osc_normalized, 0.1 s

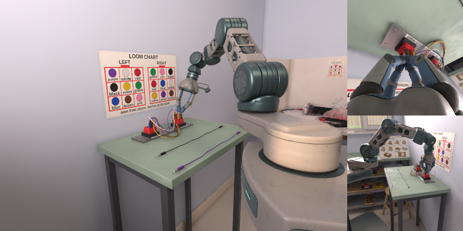R 414 -499 945, 33 21 -92, 55 75 37, 0, tips 0 -7 157, 9 0 159, 0 11 161, -12 0 161. Base. Camera 239 434 1120, 22 -95 -22, -98 -22 -4

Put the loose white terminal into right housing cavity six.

[0.001, 0.009, -0.013, 0.000, 0.000, 0.000, 1.00, 0.000, 0.000, 0.000, 0.000, 0.000, 0.000, 0.000, 0.000, 0.000, 0.000, 0.000, 0.000, 0.000, 0.000, 0.000]
